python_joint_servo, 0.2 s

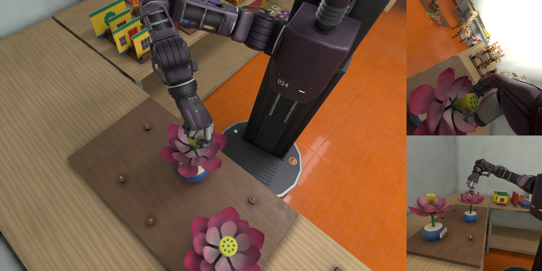R joints 120 60 -104 111 116 -57 -40, 468 -147 230, 30 -4 -95, 14 99 0, 33, tips 13 16 104, 21 63 106, 5 60 105, -8 37 47, -18 36 43. Torso joints 533. Base. Camera 732 18 752, -46 -24 -86, -52 85 4
arm.servo_j([2.095, 1.055, -1.811, 1.944, 2.019, -0.989, -0.690])
arm.gripper.move(0.033)
arm.move_thumb(0.013, 0.016, 0.104)
arm.move_index(0.021, 0.063, 0.106)
arm.move_middle(0.005, 0.060, 0.105)
arm.move_ring(-0.008, 0.037, 0.047)
arm.move_little(-0.018, 0.036, 0.043)
torso.move(0.533)
base.move(0.000, 0.000, 0.000)

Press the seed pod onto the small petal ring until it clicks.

arm.servo_j([2.157, 1.035, -1.820, 1.911, 2.071, -1.026, -0.696])
arm.gripper.move(0.052)
arm.move_thumb(0.013, 0.006, 0.104)
arm.move_index(0.020, 0.072, 0.106)
arm.move_middle(0.005, 0.071, 0.105)
arm.move_ring(-0.008, 0.035, 0.050)
arm.move_little(-0.018, 0.034, 0.046)
torso.move(0.531)
